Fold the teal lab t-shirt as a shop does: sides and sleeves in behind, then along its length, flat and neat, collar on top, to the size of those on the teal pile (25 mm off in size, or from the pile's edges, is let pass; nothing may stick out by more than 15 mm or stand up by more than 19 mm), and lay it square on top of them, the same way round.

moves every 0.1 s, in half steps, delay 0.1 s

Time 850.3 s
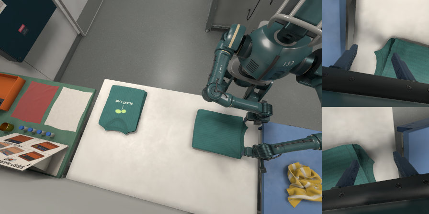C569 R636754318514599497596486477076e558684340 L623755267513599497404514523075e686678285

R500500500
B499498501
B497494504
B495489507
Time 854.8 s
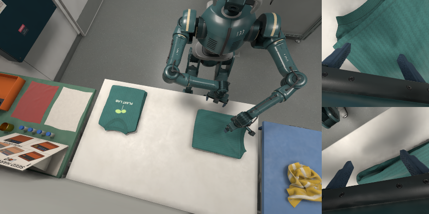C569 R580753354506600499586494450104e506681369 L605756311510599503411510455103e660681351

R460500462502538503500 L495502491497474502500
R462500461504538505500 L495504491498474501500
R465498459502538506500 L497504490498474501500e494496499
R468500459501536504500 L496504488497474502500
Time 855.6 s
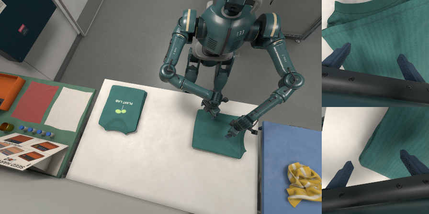C569 R565753336500600501544500410104e501681370 L603757306505600503436505423103e657682350

R477504457500536500500 L494504489497476502500
R478506459500536500500 L494502489498478501500
R479508460498536501500 L495502491500476503500
R481510459498534501500 L497502492498478504500
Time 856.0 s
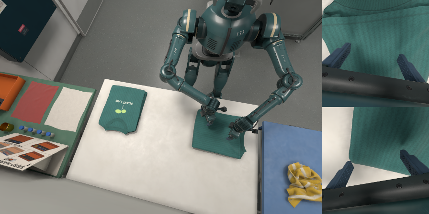C569 R561754328500600501522501402104e501682370 L602758304504600502448504415103e656683350

R482510461499532498500 L498502491497478502500
R485510461499530498500 L497502490498478501500
R486508463500528500500 L495502491498480501500
R487508464500528500500 L495502494498482501500
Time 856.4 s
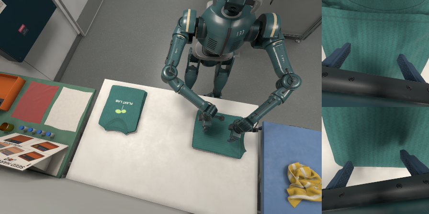C569 R557756320500600500499500400104e503684370 L601758302501600501463502407103e655684350

R487508467500526500500 L498502494498484501500
R492508471498524501500 L498502494498484501500
R495510474498520501500 L498504494498486501500
R496520482500512500500 L498516497
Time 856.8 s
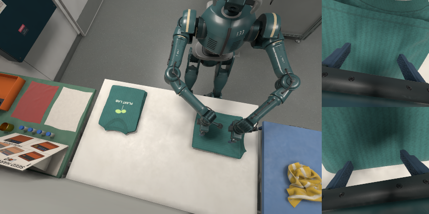C569 R555758313500600500480500402104e508685369 L601759301501600500475500403103e654684350

R497530492 L499530498
R500532500 L500534500500498500500e490510500
R501528502 L500528500
R500520500 L500520500
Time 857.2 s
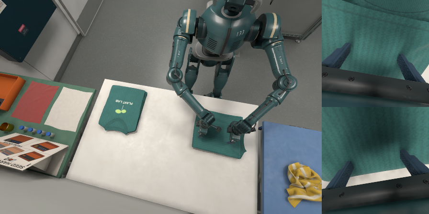C569 R554764312500600501477501403104e511688369 L601765301500600500477500403103e653687350

R499516498 L500516500
R500512500 L500512500
R500510500 L500508500
hold
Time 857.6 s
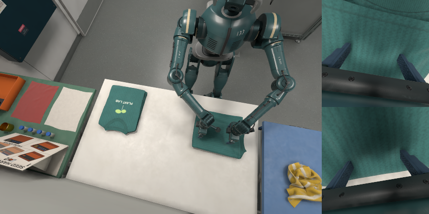C569 R554767312500600500477500403104e512690369 L601768301500600500477500403103e652688350

hold
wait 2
R500502500 L500504500
R500504500 L500506500
R500506500
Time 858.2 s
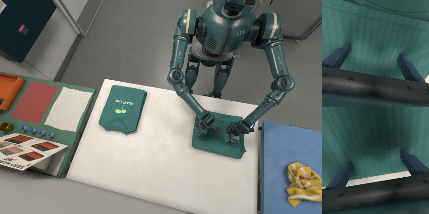C569 R554767312500600500477500403104e512690369 L601768301500600500477500403104e652689351

hold
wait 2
R500504500 L500504500
L500506500
R500506500500496500500 L502504506500496500500
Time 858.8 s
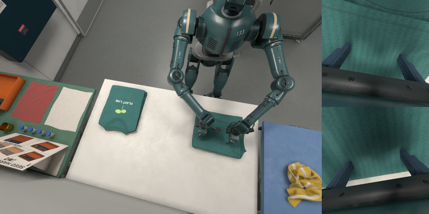C569 R554768312500600500477500403104e512691369 L601769301500600500477500403104e652689351

R500504500500492500500 L503504513500492500500
R500504500500486500500 L504504522500488500500
R500504500500482500500 L505504529500484500500
R498504501500480500500 L507504535502478499500
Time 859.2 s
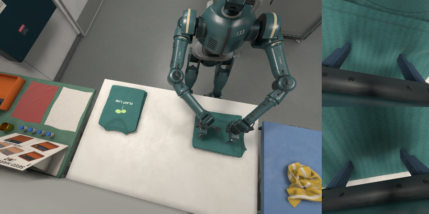C569 R554768312500600500482500402104e512691369 L601769303500600499482499402103e654689351

R500504500500476500500 L505504539503476500500
R500504500500476500500 L504504540501476502500
R500504500500476500500 L502504542500476500500
R498504501500474500500 L499504541502476499500
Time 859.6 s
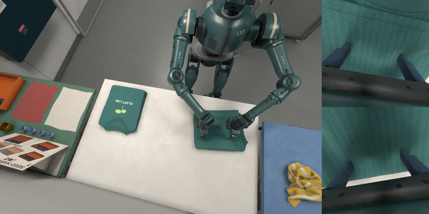C569 R555768312500600500500500400104e512691369 L602769311499600499500499400103e661688352

R497504500500474500500 L496504541502476499500e515494503
R499504498498476501500 L495504542502476499500
R500504500498476501500 L495504542502476499500
R500504500500476500500 L494504538502478499500
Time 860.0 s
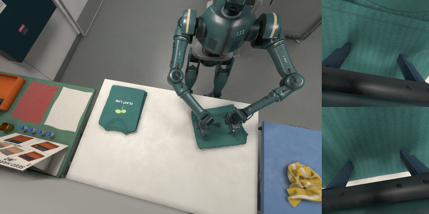C569 R554768312500600500515500401104e512691369 L601769319500600499515499401103e663688353

R499504498500480500500 L495504532500480500500
R500504500500488500500 L496504521500488500500
hold
hold
